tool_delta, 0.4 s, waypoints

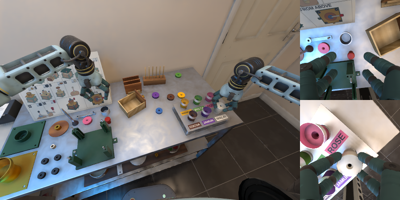R 358 478 364, 1 100 -1, 85 -1 -52, 26, tips 20 -21 129, 19 21 130, -19 20 130, -19 -21 130. L -236 407 370, 0 100 0, 99 0 16, 48, tips 19 32 131, 19 -32 131, -19 -32 131, -19 32 131. Base. Head -8 50. Camera 1420, 0 77 64, 100 0 0

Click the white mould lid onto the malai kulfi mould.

R500501491500500500517t499489501i500511501m500511501r500489501 L485420581501500494501t500500500i500500500m500500500r500500500 B500500500
